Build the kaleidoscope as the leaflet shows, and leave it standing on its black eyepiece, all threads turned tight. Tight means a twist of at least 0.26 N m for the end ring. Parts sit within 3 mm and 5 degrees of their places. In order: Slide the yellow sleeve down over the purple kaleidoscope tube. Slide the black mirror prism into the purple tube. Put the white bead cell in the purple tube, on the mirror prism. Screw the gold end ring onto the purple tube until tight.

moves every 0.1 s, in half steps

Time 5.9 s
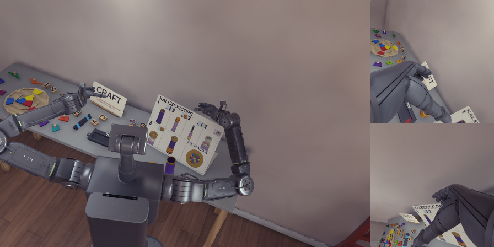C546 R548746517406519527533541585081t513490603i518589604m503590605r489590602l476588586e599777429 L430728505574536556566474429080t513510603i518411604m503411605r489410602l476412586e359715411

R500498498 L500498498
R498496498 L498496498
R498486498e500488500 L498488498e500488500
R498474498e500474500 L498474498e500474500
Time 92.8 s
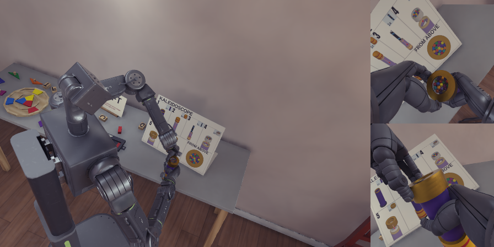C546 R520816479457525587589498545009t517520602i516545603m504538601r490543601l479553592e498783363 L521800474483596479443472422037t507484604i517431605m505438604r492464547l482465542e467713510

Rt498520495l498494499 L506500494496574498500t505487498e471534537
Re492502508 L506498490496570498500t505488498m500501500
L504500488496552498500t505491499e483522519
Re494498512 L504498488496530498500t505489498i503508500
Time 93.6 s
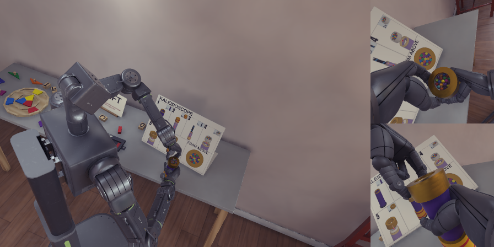C546 R520816479458525587590497544009t518520602i516545603m504538601r490543602l480553592e497783363 L522800475476596487416473453030t511479604i516433605m505440604r492464547l482465542e462717516

L503500486496550500500
L503500486496568498500
L503500484496572498500e488510512
L503500482494574498500e488522512
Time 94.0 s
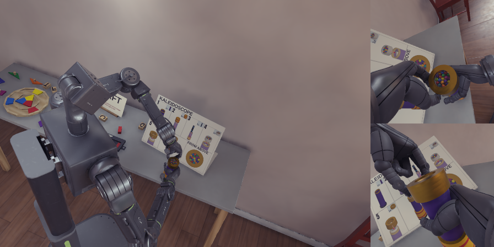C546 R520816478458525587590496544009t518520602i516545603m504538601r490543602l480554592e496784363 L522800475473596495406473481023t512473603i514435605m505440604r492464547l482465542e460717518

L501500480494574500500t502486495i504516498m500510498
L501500478494576500500i505516498
L499500476494572500500i505514498m500509498
L497500474494552500500t502493498i504513498m500507499
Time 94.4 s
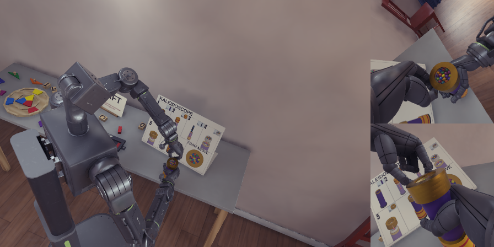C546 R520816477459524588590495543009t517519602i516543602m504538601r490543602l481554592e494784362 L523800476473596506406473520003t513462599i514444605m504449602r492464547l482464542e458719519

L495498474494530500500t501495499i504512497m500506499
Lt501495499i504512497m500505499
Lt501494498i504512497m500505499
Lt501493497i504513496m500505499
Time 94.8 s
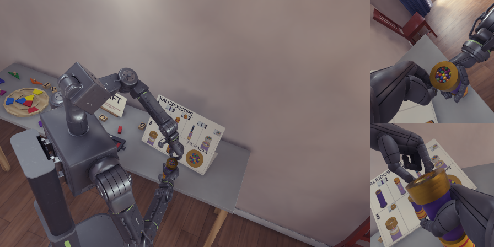C546 R519816477460524589590494542009t516519602i517543602m504538601r490543602l481554592e493785362 L523800476475596509409473530000t513460599i515447605m504454602r492464547l482464542e458719519

L493498476t502494498i503512496
L493498480t500506503i504503499m501494502r500501501l501501502
L493498484t499527507i504485502m501480504r500502505l500501503
L492498488t499544506i502473501m501464503l501502506
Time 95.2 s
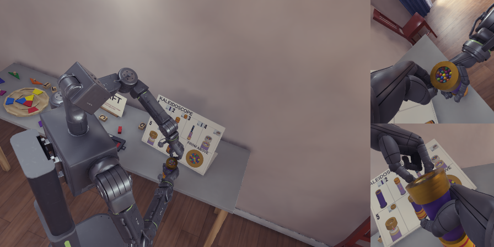C546 R519816478461524589591494542009t516519602i517543602m504538601r490543602l481554592e493785362 L523800476475596509409473531005t513465602i515446605m505448604r492465549l482465544e458719520

L494498492t500538503i503471500l500501504
L496500496t500524499i505468497m500481499r500500502
L498500504i507478495m501494499r500500502l500500501
L498500508t500504499i505494499l500500501
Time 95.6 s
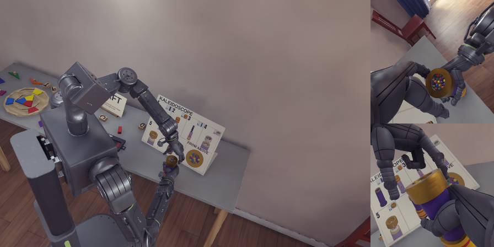C546 R519816480458526587590497544009t516520602i516544602m504538601r490542601l479553592e496784364 L522800476474596507409473532076t513503605i519411604m505417605r492466553l482466548e457720520

Rt499521495l499495499 Li502504501r500500502l500500501
L498500502i500508502l500500501
Li499505501r500500502
Ll500501501
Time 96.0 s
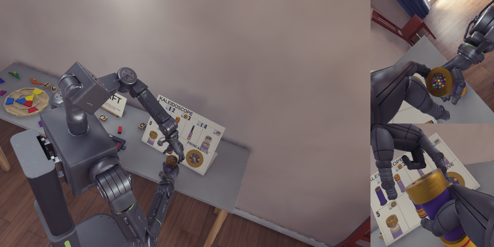C546 R519816480457527586589497545008t516520602i516544602m504538601r490542601l479553592e497784364 L522800477474596507409473533075t513505604i520416605m506417605r492466555l482467549e457720521

hold
Rl499496499 L498500498
L498500496
L498500494
hold
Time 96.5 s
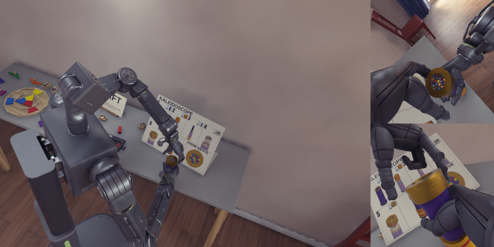C546 R519816480457527586589497545008t516520602i516544602m504538601r490542601l479553592e497784364 L522800476474596507409473533075t513505604i520416605m506417605r492466556l482467550e457720520

Rl500497499 L498498494
L498498492
L498498490
Rl500499500 L500500492
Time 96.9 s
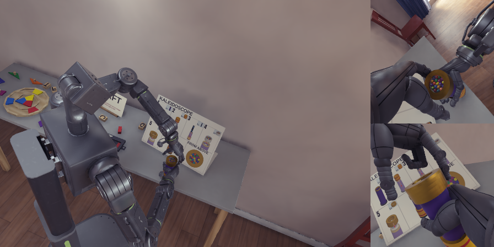C546 R519816480457527586589497545008t516520602i516544602m504538601r490543601l479554592e497784364 L522800475474596507409473533075t513505604i520416605m506417605r492466556l482467550e458720520

L500500494
hold
hold
hold
L498500498500492500500t500498500i500502500m500501500
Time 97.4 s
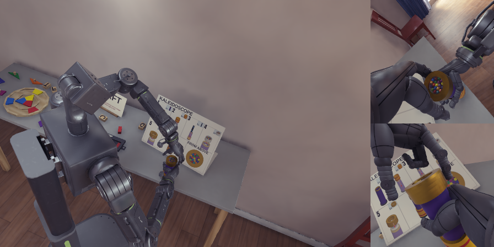C546 R519816480457527586589498545008t516521602i516545602m504538601r490543601l479554592e497784364 L522800474474596507409473532075t513505604i520416605m506417605r492466556l482467550e458720520

R498506498502500500500 L496500498500482500500t500490501i500506501m500505500r500500499l501500499e502494498
R496506498502500498500 L494500496502468498500t500498500i500503500m500502500r499500500l501500500
R494506498502500494500 L494500494502456498500t500492501i500505501m500504500
R494506498502500494500 L492502492502446498500t500502500i500500499m500501500
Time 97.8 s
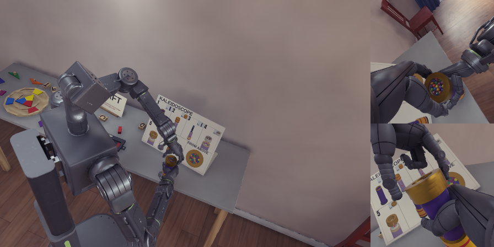C546 R518816480458528587589495545008t516521602i516545602m504538601r490543601l479554592e496784364 L522800473474596503405474514064t513498605i520422606m505421605r491466555l482467550e458719519

R494508498502500494500 L492500492502444498500
R494508498502500494500 L492500494502448498500i500498500m500499500r501500500e508502492
L494500496502458498500t500502499i500499500
R496506498 L498500498502474500500
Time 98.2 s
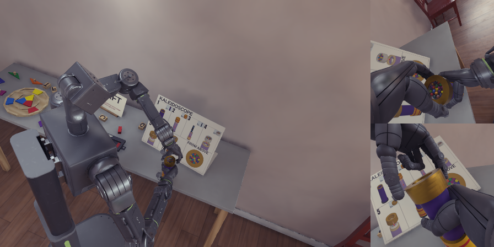C546 R517817480459529587589492545008t516521602i516545603m504538601r490543602l479554592e494785364 L521800472475597496404475485068t513501605i520420605m505420605r492466556l482467550e459720518

R498506498502500500500
hold
Rt498519495l501499499
hold
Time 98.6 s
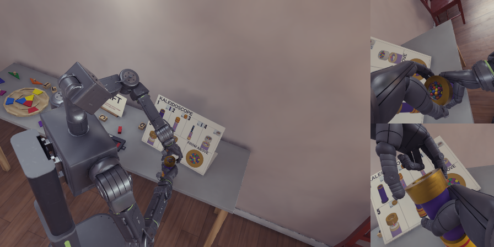C546 R517817480459529587589491545008t516521602i516545603m504538601r490543602l479554592e494785364 L521800472475597496405474482068t513501604i520420605m505420605r492466556l482467550e460720518

L498500498t500496500i500504500m500503500
Rl498501500 L496500496t500494500i500506500m500505500
L494502496498498500500t500494500i500506500m500505500
R498506500502500500500 Lt500494500i500506500m500505500
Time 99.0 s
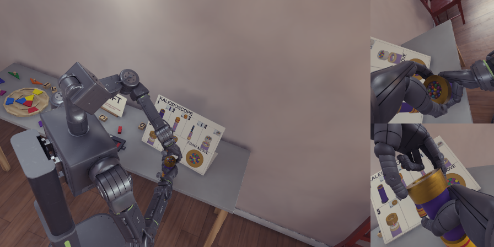C546 R517817479459529587589491545008t516521602i516545603m504538601r490543602l479555591e494785364 L520800472475597495405474482058t513496604i520426605m505425605r492466556l482467550e460720518

Lt500494500i500501500m500505500
L498500500500502500500t500499500m500502500
Lt500492500i499505500m500503499r500500499
L498500498t501484499i499510500m500507499r500500497l500500498
